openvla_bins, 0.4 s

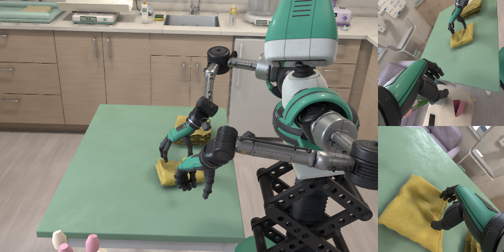R -42 117 1532, -2 89 45, -99 4 -14, 71, tips 15 4 124, 21 90 125, 4 90 125, -13 90 122, -27 86 110. L 27 170 1120, -2 89 46, 62 37 -69, 39, tips 15 -20 124, 21 -74 125, 4 -74 125, -12 -75 122, -27 -76 109. Base. Camera 850, 3 -89 -46

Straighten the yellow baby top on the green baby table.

133 119 117 130 91 109 133 129 130 128 128 125 128 128 125 128 128 121 128 127 124 128 128 128 128 128 128 128 104 128 128 128 128 128 128 128 128 128 128 128 128 128 128 128 128 128 128
